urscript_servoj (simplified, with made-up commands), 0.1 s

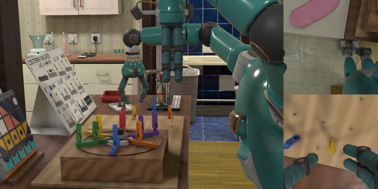R joints 128 100 -102 91 107 -88 1, 483 -475 91, -1 0 -100, 97 24 -1, 36, tips 0 -27 145, 12 26 147, -12 26 147. L joints 169 94 -97 108 -48 116 -35, 344 296 324, 0 0 -100, 0 -100 0, 126, tips 0 75 145, 12 -74 147, -12 -74 147. Torso joints 393. Base. Camera 353 1223 466, 6 -98 -20, -100 -6 -2
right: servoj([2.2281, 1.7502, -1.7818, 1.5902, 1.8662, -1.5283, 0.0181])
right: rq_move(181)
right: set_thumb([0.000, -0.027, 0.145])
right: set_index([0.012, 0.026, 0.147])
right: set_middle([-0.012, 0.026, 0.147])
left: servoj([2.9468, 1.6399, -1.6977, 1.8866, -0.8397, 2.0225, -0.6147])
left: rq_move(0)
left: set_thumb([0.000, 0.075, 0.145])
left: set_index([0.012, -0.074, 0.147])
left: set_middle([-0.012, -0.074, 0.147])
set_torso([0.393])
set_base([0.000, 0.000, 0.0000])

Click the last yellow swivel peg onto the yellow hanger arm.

right: servoj([2.2638, 1.7525, -1.8662, 1.6129, 1.8689, -1.4753, 0.1444])
right: rq_move(201)
right: set_thumb([0.000, -0.022, 0.145])
right: set_index([0.012, 0.021, 0.147])
right: set_middle([-0.012, 0.022, 0.147])
